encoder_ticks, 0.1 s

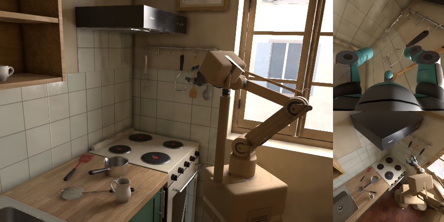R joints -32 -42 75 94 -4 -17, 374 200 1434, 88 47 -1, 46 -86 22, 70, tips 0 -45 119, 39 23 119, -39 23 119. Torso joints 81. Camera -1180 927 1628, 91 -33 -24, -33 -94 4
1679,1571,2899,3119,1999,1857,70,0,-45,119,39,23,119,-39,23,119,81

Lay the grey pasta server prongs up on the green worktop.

1700,1544,2836,3062,1915,1960,70,0,-45,119,40,23,119,-40,23,119,81
